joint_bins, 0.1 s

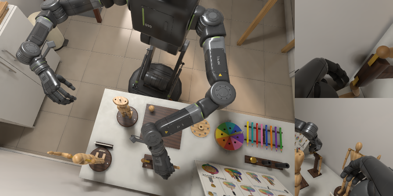R joints 73 54 -58 85 121 -57 -19, 536 -184 313, -6 57 -82, 68 62 38, 50, tips 15 14 125, 21 79 126, 4 80 125, -12 80 122, -27 82 109. L joints 88 31 -93 71 41 -89 51, 622 315 176, -17 51 -84, -95 -32 0, 33, tips 15 -23 124, 24 -71 126, 6 -71 125, -10 -40 66, -22 -39 60. Torso joints 322. Base. Camera 645 222 1033, -30 -14 -94, -43 90 0

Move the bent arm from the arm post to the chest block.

128 128 128 128 128 128 128 133 128 128 128 128 128 128 128 128 128 128 128 128 128 128 128 126 128 128 128 127 129 129 87 128 128 128 128 128 128 128 128 128 128 128 128 128 128 128 128 128 128 128
